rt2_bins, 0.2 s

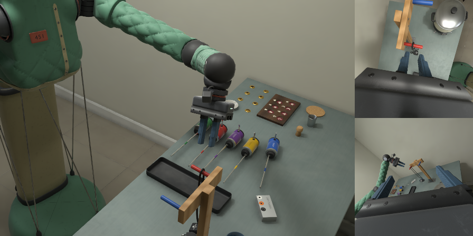R 687 -554 1379, 77 64 -7, 55 -71 -43, 110. L 988 -25 1272, 24 -41 -88, -97 -19 -17, 24. Camera 1566 -798 2051, -54 60 -59, 72 70 5

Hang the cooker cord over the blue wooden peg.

0 128 128 128 128 128 128 0 134 121 115 131 129 127 200
